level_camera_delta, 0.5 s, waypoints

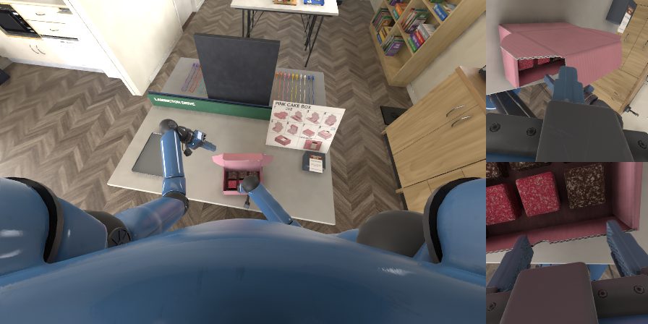R 33 883 273, 0 98 18, 100 0 1, 94. L -151 694 433, 71 71 0, 71 -71 -3, 0. Base. Head 0 63. Camera 967, 0 89 45, 100 0 0

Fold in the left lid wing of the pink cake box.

R500510499499500500500 L456561512526527503501 B500500500
